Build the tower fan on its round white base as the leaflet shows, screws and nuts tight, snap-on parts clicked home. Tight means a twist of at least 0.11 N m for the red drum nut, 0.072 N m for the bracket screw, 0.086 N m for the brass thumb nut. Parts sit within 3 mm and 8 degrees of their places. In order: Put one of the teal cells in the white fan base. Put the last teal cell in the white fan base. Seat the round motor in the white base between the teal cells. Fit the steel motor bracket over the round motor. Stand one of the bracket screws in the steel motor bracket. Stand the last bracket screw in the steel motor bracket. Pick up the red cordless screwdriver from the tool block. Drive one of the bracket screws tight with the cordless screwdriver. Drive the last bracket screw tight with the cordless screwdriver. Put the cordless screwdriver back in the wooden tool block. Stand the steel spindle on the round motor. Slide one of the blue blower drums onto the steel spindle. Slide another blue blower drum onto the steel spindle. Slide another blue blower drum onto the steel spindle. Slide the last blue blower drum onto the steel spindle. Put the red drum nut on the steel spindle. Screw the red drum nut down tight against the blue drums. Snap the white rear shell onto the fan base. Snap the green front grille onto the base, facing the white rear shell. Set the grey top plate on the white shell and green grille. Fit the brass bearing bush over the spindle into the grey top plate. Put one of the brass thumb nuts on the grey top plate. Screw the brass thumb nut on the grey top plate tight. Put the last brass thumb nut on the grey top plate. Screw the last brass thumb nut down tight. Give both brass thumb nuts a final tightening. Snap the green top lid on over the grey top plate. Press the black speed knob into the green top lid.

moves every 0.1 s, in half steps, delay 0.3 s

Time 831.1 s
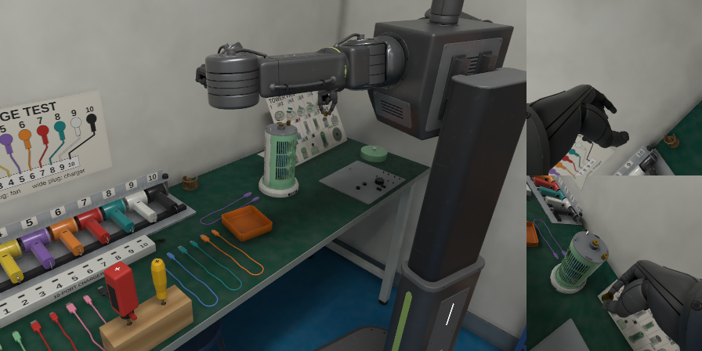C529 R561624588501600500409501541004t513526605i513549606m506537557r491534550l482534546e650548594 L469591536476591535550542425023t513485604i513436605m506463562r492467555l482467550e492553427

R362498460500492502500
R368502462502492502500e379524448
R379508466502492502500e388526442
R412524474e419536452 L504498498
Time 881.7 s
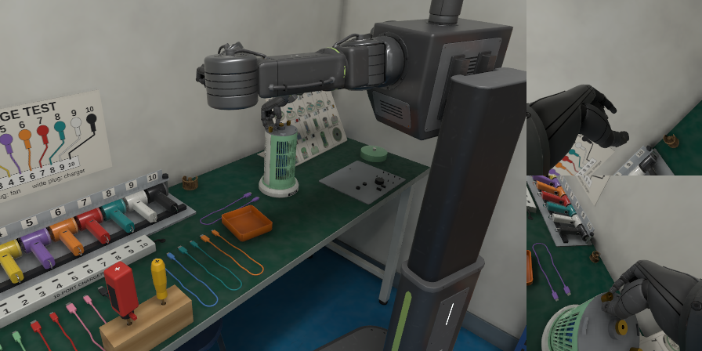C529 R515634576501600499405501532010t513522605i514553606m506538563r491534557l482534550e607561580 L470591536476591535550542425023t513485604i513436605m506463562r492467555l482467550e492553427

Rt503507500i497493499
Rt506508500i495492499
Rt506505500i496494499
Rt505503500i497495498
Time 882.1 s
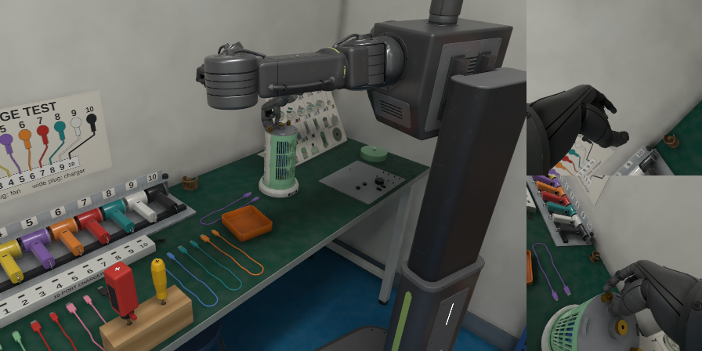C529 R515634576501600499405501532003t502527604i524547606m506538563r491534557l482534550e607561580 L470591536476591535550542425023t513485604i513436605m506463562r492467555l482467550e492553427

hold
Rt506502499i496496498
Rt507502499
Rt507503498i495495497
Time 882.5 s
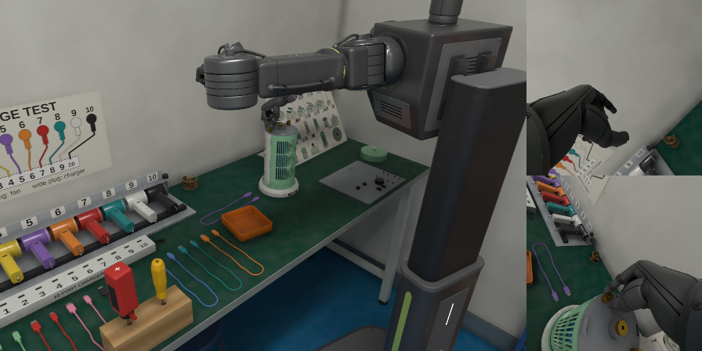C529 R515634576501600499405501532000t505531605i521546607m506538563r491534557l482534550e606561580 L470591536476591535550542425023t513485604i513436605m506463562r492467555l482467550e492553427

Rt507504498i496494497
Rt507505499i497494498
hold
Rt503499500i499501500
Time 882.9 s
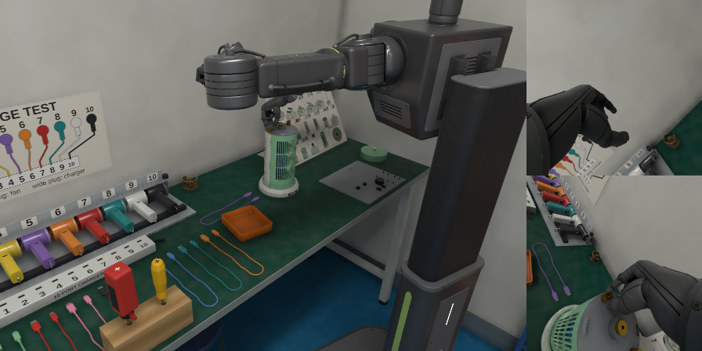C529 R515634576501600499405501532002t508529605i518548606m506538563r491534557l482534550e607561580 L470591536476591535550542425023t513485604i513436605m506463562r492467555l482467550e492553427

Rt502496500i499504500
Rt502495500i499505500
Rt499496500i502503500
Rt493499500i506500500
